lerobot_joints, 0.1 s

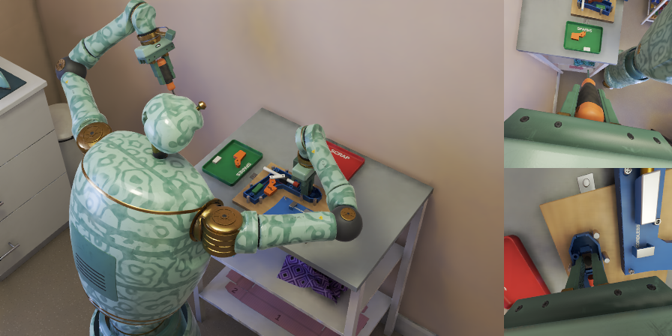R joints 101 45 -77 107 -135 123 104, 535 -202 33, 0 0 -100, -100 -9 0, 15. L joints 123 69 -65 106 -103 135 92, 448 293 256, 0 -43 -90, -100 0 0, 31. Torso joints 149. Base. Camera -623 -1019 1514, 53 48 -70, 67 -75 0
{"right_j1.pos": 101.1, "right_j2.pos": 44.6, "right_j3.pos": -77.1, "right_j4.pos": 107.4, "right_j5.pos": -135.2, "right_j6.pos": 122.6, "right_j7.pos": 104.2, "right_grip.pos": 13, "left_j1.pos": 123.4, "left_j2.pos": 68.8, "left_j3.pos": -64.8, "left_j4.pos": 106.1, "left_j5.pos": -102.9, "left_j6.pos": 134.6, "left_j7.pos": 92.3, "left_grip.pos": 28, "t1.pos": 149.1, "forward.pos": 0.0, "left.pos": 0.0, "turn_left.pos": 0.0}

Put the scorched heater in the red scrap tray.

{"right_j1.pos": 102.9, "right_j2.pos": 44.3, "right_j3.pos": -77.0, "right_j4.pos": 107.2, "right_j5.pos": -134.5, "right_j6.pos": 124.1, "right_j7.pos": 103.6, "right_grip.pos": 0, "left_j1.pos": 123.4, "left_j2.pos": 68.8, "left_j3.pos": -64.8, "left_j4.pos": 106.1, "left_j5.pos": -102.8, "left_j6.pos": 134.6, "left_j7.pos": 92.3, "left_grip.pos": 0, "t1.pos": 149.1, "forward.pos": 0.0, "left.pos": -0.1, "turn_left.pos": 0.0}
